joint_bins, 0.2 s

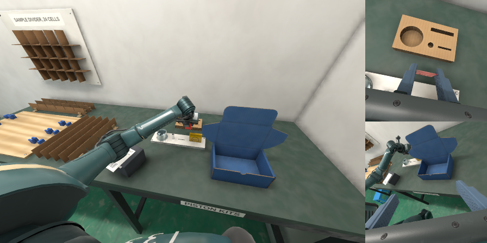R joints -17 58 71 134 -57 91 12, 280 -314 329, 54 67 -52, 56 -74 -37, 110. L joints 56 28 -49 85 -151 85 50, 636 208 87, 56 12 -82, 21 -98 -1, 35. Torso joints 401. Base. Head 22 36. Camera 111 33 496, 76 30 -58, 37 -93 0

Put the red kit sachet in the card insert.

128 128 128 128 128 128 128 255 151 113 107 83 134 103 127 72 128 128 128 128 128 128
